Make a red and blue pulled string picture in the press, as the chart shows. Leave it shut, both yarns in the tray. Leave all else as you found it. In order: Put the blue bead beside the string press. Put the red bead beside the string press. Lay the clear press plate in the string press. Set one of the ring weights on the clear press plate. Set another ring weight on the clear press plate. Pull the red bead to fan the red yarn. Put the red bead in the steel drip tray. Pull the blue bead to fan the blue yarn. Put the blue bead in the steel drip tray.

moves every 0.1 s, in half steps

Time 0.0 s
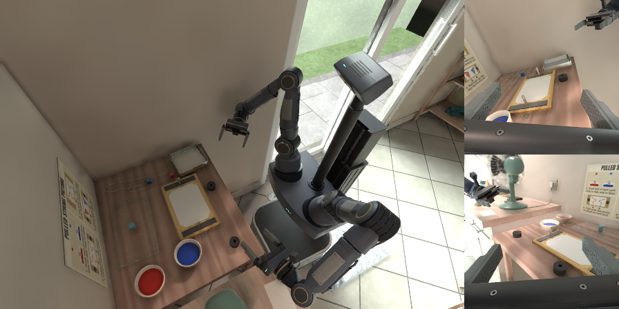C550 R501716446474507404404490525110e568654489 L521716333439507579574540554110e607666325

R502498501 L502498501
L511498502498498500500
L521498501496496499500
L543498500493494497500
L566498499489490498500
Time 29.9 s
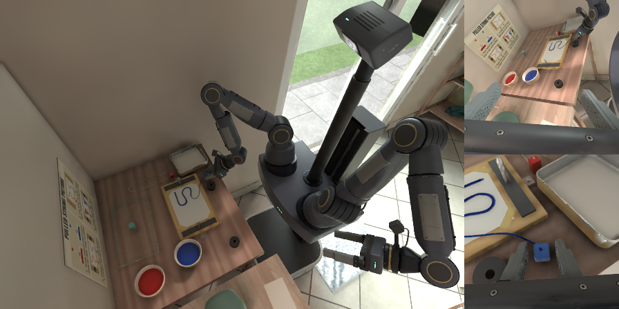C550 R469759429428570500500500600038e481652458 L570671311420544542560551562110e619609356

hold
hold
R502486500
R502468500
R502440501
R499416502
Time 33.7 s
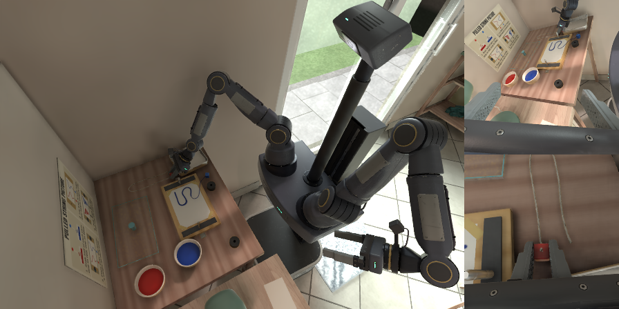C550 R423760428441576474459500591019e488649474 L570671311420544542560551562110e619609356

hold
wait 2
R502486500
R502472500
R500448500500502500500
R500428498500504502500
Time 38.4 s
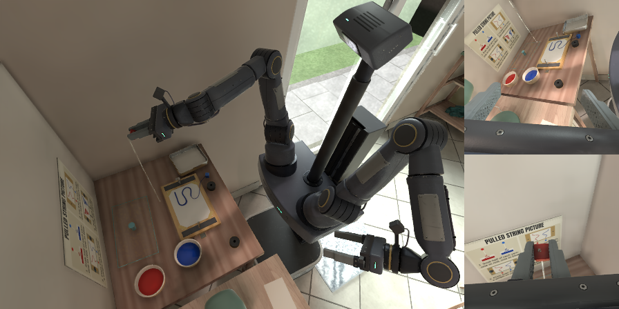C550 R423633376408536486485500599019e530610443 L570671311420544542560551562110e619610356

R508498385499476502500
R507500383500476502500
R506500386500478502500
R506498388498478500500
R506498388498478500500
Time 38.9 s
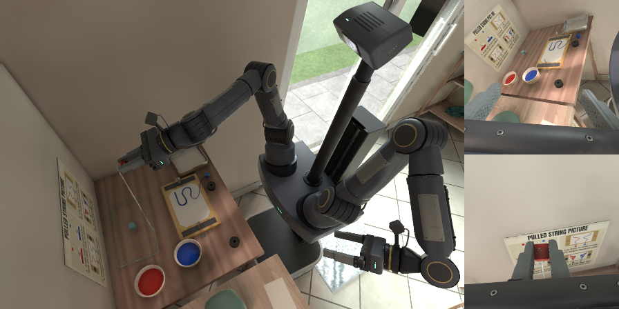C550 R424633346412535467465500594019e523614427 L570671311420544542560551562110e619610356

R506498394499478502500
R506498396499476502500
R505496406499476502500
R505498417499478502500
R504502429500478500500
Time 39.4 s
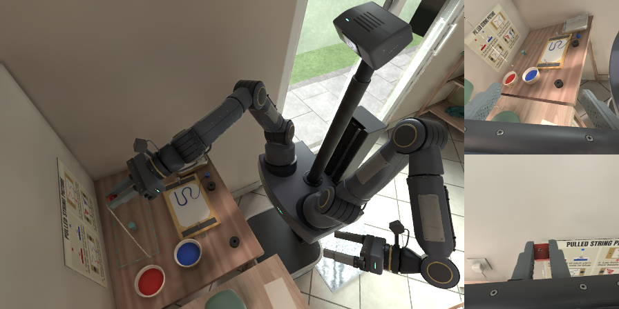C550 R425633320420534451448500585019e515623414 L570671311420544542560551562110e619610356

R504510437500480500500
R503532450501484498500
R504558458503490495500
R503584470504494493500e491520478
R502602481506496490500e493518481
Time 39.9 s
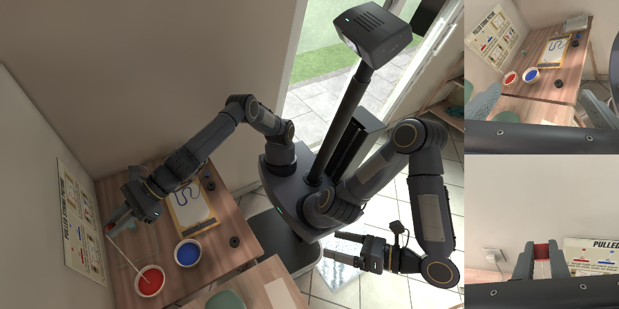C550 R426644306428538442438500578019e509630407 L570671311420544542560551562110e619610356

R502612491508498490500e490516486
R501614498508498490500e487516489
R500614502508498490500e487516489
R501616504508498490500
R501616504510498489500
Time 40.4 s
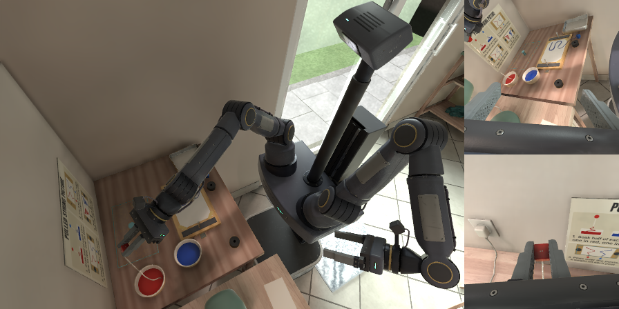C550 R426671305432547444436500577019e506634404 L570671311420544542560551562110e619609356

R501614504508498490500
R501612504508498490500
R501612504508498490500
R502606501508498492500
R500596502506498492500
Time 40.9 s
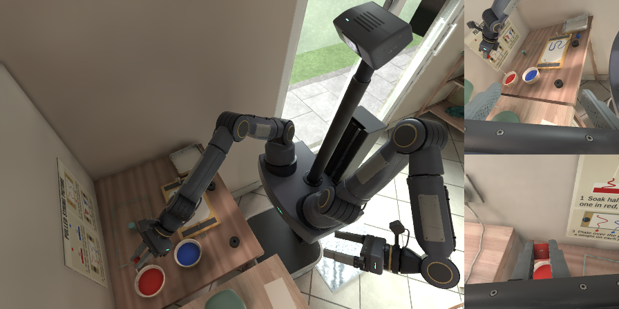C550 R425703305438558447435500576019e501643399 L570671311420544542560551562110e619609356

R502570501504498493500e490530482
R501542504503500495500e495520487
R503518503
hold
hold
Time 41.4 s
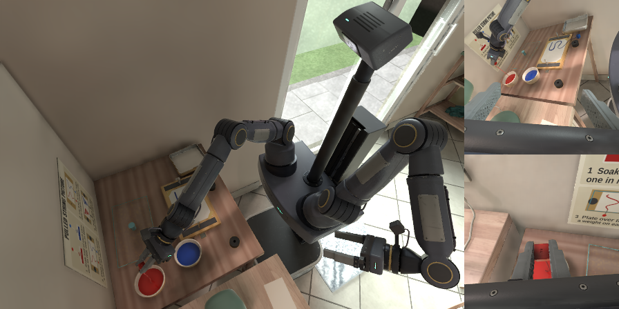C550 R426714305440561448434500576019e500648396 L570671311420544542560551562110e619610356

hold
R500498502
R500494502
R500478502
R501456504499498502500
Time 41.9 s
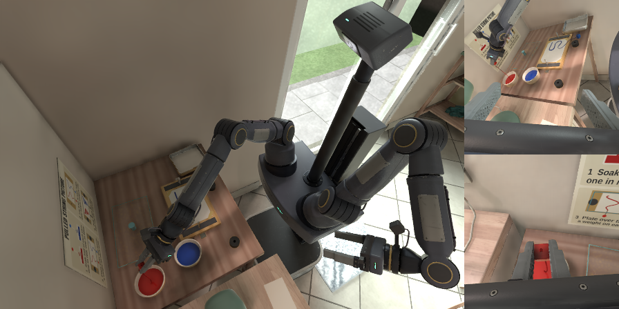C550 R426713304440561448434500575019e500647396 L570671311420544542560551562110e619610356

R501424504497496505500
R503400503495496505500
R501380504495496505500
R501384504495496505500
R500388502495496505500
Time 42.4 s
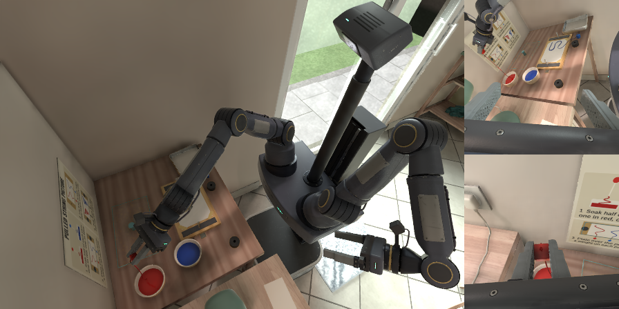C550 R426688305440557444432500573019e500640404 L570671311420544542560551562110e619610356

R502406501495496505500
R501428504493496506500
R501450504493496506500
R501460504493496506500e508488506
R500462502495496505500e508490506
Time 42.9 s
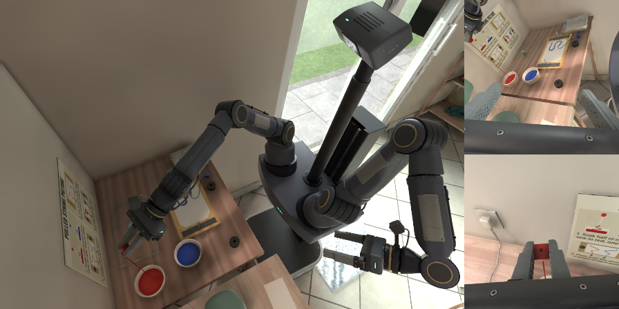C550 R426671305439551439429500571019e501636408 L570671311420544542560551562110e619610356

R502462501495496505500
R501464504495496505500
R501466504493496506500
R501464504493496506500
R503462503493496506500
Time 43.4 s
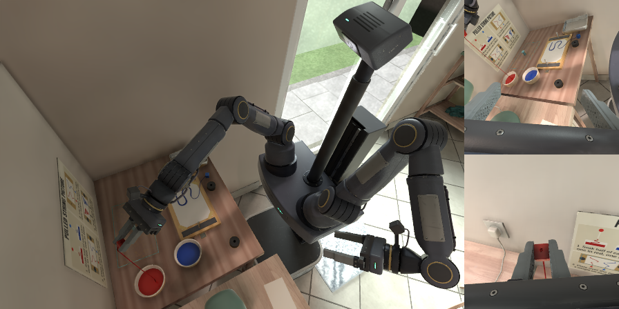C550 R426662305439545435427500568019e501634411 L570671311420544542560551562110e619610356

R503460503495496505500
R503456505495496505500
R504446509495496505500
R508430517497500503500
R514414525500502500500
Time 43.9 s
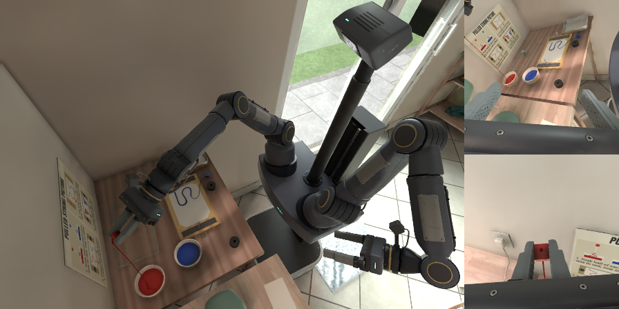C550 R426650306439540431425500566019e502632414 L570671311420544542560551562110e619610356

R520408534503506497500
R525414544505508495500
R529442553506508492500
R534468564506508492500
R538488575508508492500
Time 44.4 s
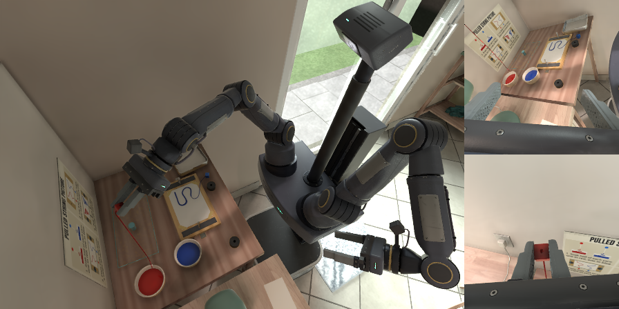C550 R433633317437546437429500571019e507625421 L570671311420544542560551562110e619610356

R542496581508510492500
R545498588506510492500e546458571
R551498593506508492500e551460576
R551498595508508492500
R545498588508508492500
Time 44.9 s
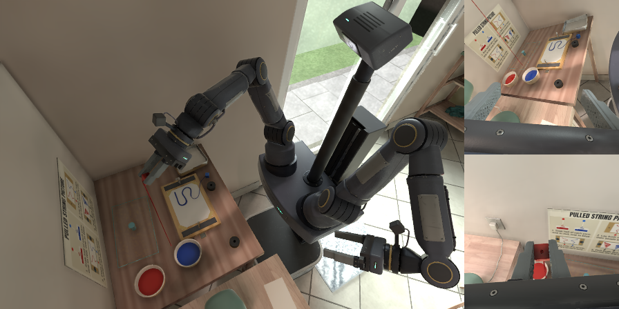C550 R444632339436553445435500576019e519615439 L570671311420544542560551562110e619610356

R541500577506510492500
R536498565506510490500
R532500556506508490500
R526502549506508492500
R519512539506508492500
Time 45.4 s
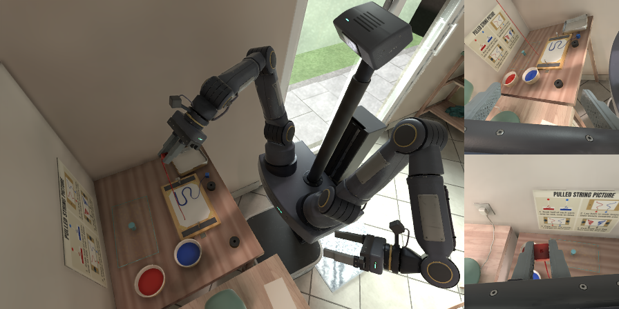C550 R453633356436561453441500581019e527612451 L570671311420544542560551562110e619610356

R515518529506508492500
R511520520504506493500
R509514512503504495500
R506508507
hold
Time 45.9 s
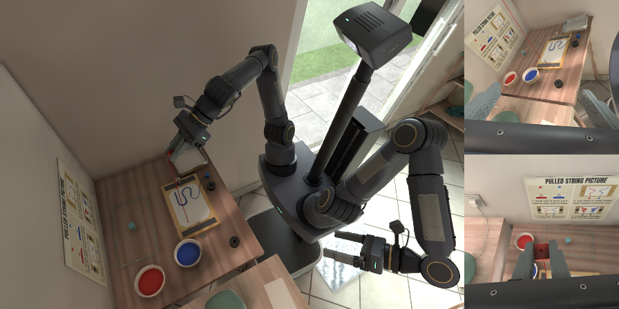C550 R455636360437565458445500583019e529611453 L570671311420544542560551562110e619610356

R500500502
hold
hold
R497504507
R495512514500502500500
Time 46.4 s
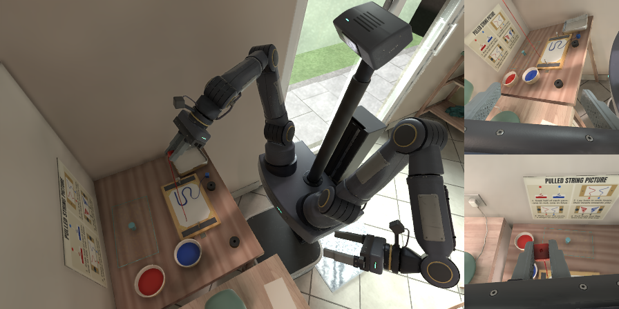C550 R455637360437565458445500583019e529611453 L570671311420544542560551562110e619610356

R489526523
R487536532502504500500
R484548537501504498500
R484552539
R482556537501502498500
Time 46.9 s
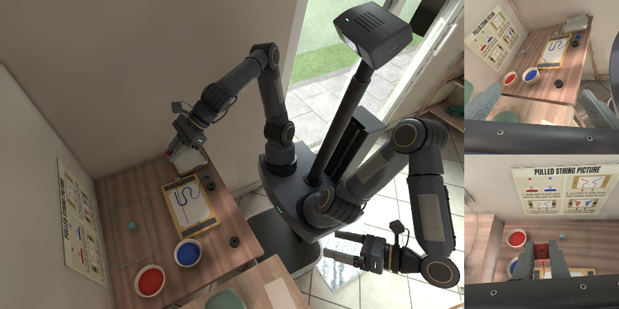C550 R451647368437566460447500585019e530611457 L570671311420544542560551562110e619610356

R484556539501504498500
R489556540501504498500
R495556540501504498500
R509556537
R523556527501504498500
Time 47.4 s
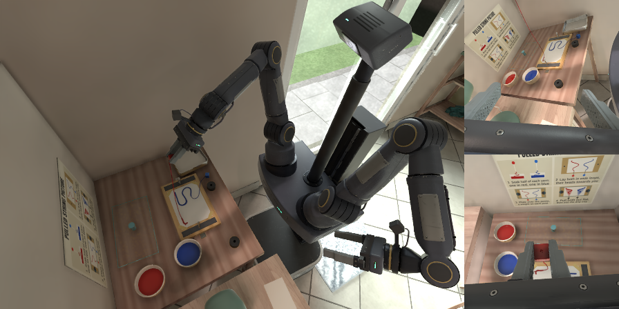C550 R449662377437568463450500586019e532611461 L570671311420544542560551562110e619610356

R534556513
R538554495501504498500
R532556480
R526556471501504498500
R523556468
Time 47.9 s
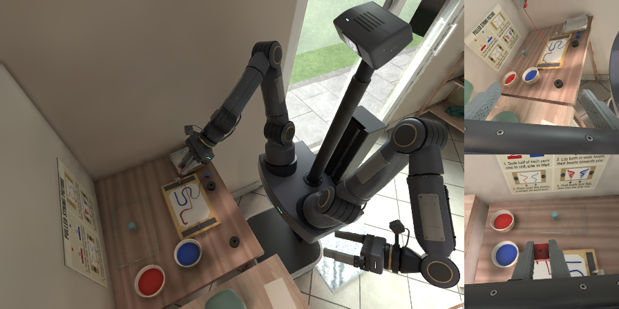C550 R457676375437569466452500588019e532611459 L570671311420544542560551562110e619610356

R523556468501502498500
R529556477501502498500
R535556492501504498500
R535554510
R530556524500504498500
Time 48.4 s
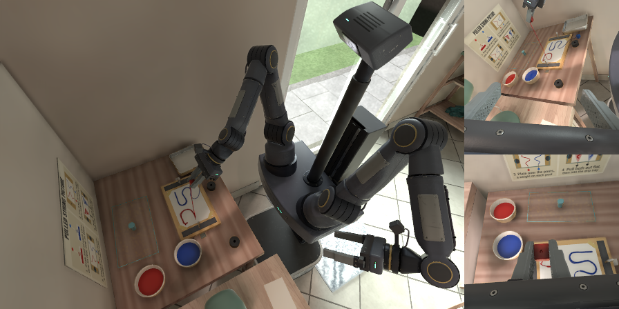C550 R464691371437571468455500589019e528611453 L570671311420544542560551562110e619610356

R514556534501504498500
R500558537501504498500
R489558540501504498500
R485558541
R489554540501502498500
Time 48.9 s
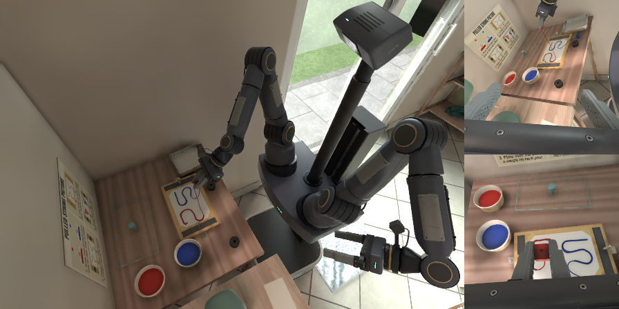C550 R464704379437572471457500590019e525612451 L570671311420544542560551562110e619610356

R495556540501504498500
R508554535500504498500
R523556527500504498500
R532556513501504498500
R536556498
